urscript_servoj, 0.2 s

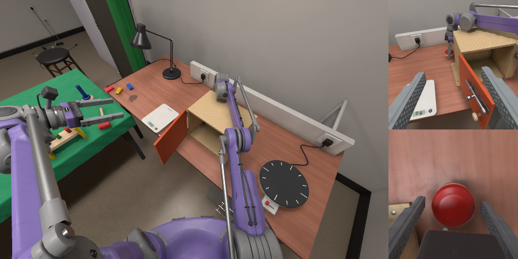R joints 2 76 89 7 76 -37, 765 -176 56, 17 11 -98, 56 -83 0, 80. L joints 43 -6 99 70 95 85, 402 255 435, 54 -74 -39, -80 -60 2, 80. Torso joints 321. Camera 29 -5 819, 57 -4 -82, -6 -100 0
servoj([0.0347, 1.3199, 1.5531, 0.1236, 1.3201, -0.6484]) # right
rq_move(0) # right
servoj([0.7444, -0.1055, 1.7351, 1.2185, 1.6508, 1.4823]) # left
rq_move(0) # left
set_torso([0.321])

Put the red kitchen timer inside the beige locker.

servoj([0.0348, 1.3207, 1.5521, 0.1237, 1.3201, -0.6485]) # right
rq_move(128) # right
